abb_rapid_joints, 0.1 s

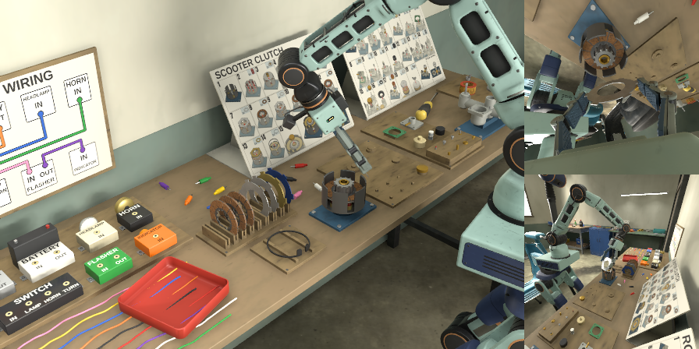R joints 4 34 24 99 -29 81 -18, 424 6 979, -34 -42 -84, 77 -63 0, 108. Torso joints 355. Base. Camera -227 1211 1778, 52 -67 -53, -80 -60 -2
MoveAbsJ [3.7,33.6,23.5,99.3,-29.2,81.2,-18.4], vmax, fine, tool0;
g_MoveTo 108.3;
Set_torso [354.5];
Set_base [0.0,0.0,0.0];

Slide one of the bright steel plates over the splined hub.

MoveAbsJ [2.7,36.8,22.5,99.5,-30.3,79.2,-16.4], vmax, fine, tool0;
g_MoveTo 103.5;
Set_base [-0.1,-0.1,0.0];
